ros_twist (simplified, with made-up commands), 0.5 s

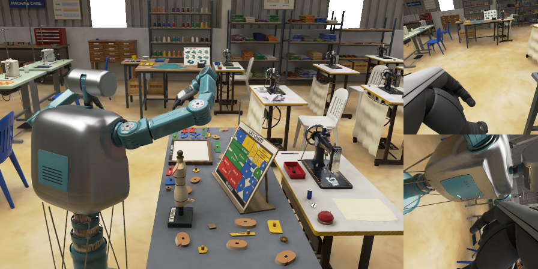R 468 -242 378, 27 43 -86, -84 54 0, 47, tips 15 4 124, 15 89 126, 6 44 75. L 538 371 283, 45 -34 -82, -64 -76 -3, 18, tips 15 -24 124, 15 -70 125, 7 -43 74. Base. Camera -1009 -1177 854, 83 46 -33, 49 -87 1

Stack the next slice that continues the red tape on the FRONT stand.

right_twist: {linear: {x: 0.000, y: 0.000, z: 0.000}, angular: {x: 0.00, y: 0.00, z: 0.00}}
right_gripper: {position: 0.047}
right_thumb: {thumb_x: 0.000, thumb_y: 0.000, thumb_z: 0.000}
right_index: {index_x: 0.000, index_y: 0.000, index_z: 0.000}
right_middle: {middle_x: 0.000, middle_y: 0.000, middle_z: 0.000}
left_twist: {linear: {x: 0.000, y: 0.000, z: 0.000}, angular: {x: 0.00, y: 0.00, z: 0.00}}
left_gripper: {position: 0.018}
left_thumb: {thumb_x: 0.000, thumb_y: 0.000, thumb_z: 0.000}
left_index: {index_x: 0.000, index_y: 0.000, index_z: 0.000}
left_middle: {middle_x: 0.000, middle_y: 0.000, middle_z: 0.000}
cmd_vel: {linear: {x: -0.214, y: -0.072}, angular: {z: -0.002}}
